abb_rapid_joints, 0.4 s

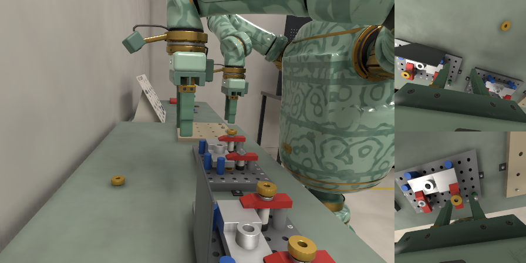R joints 126 15 -114 124 125 -73 120, 335 -37 120, 0 0 -100, 0 -100 0, 40. L joints 108 53 -93 100 136 -115 91, 492 280 168, -2 0 -100, 8 -100 0, 48. Torso joints 308. Base. Camera 514 704 269, -10 -96 -25, -99 9 6
T_ROB_R: MoveAbsJ [126.3,15.4,-114.4,124.4,125.5,-73.3,120.1], vmax, fine, tool0;
T_ROB_R: g_MoveTo 39.9;
T_ROB_L: MoveAbsJ [108.0,52.8,-93.0,100.4,135.9,-115.5,90.7], vmax, fine, tool0;
T_ROB_L: g_MoveTo 47.9;
Set_torso [307.9];
Set_base [0.0,0.0,0.0];

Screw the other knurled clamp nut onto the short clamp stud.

T_ROB_R: MoveAbsJ [130.2,30.3,-116.0,124.5,132.1,-80.9,107.5], vmax, fine, tool0;
T_ROB_L: MoveAbsJ [99.2,34.2,-92.4,79.3,125.4,-106.8,88.5], vmax, fine, tool0;
Set_base [0.1,-0.2,0.0];
